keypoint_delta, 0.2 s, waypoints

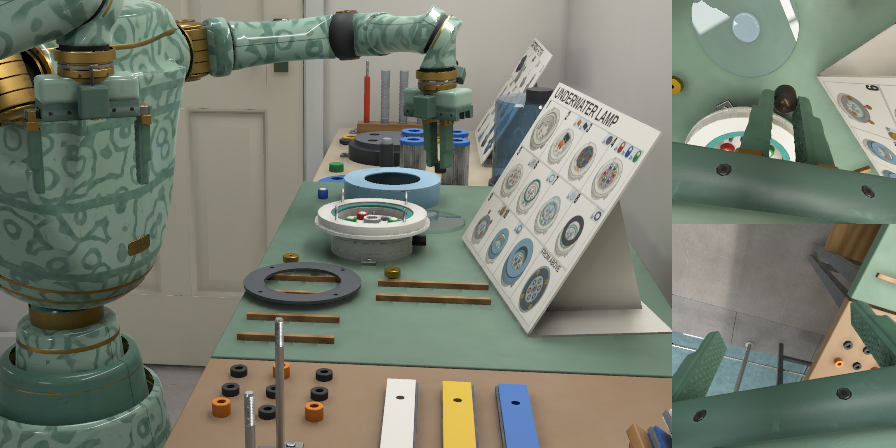R -287 282 1160, -1 100 0, 91 1 41, 110. L 175 370 1659, 5 100 -1, 72 -5 -69, 18. Base. Camera 1319, 0 28 96, 100 0 0

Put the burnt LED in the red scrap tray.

R500500500 L551501539497499503523499499 B500500500
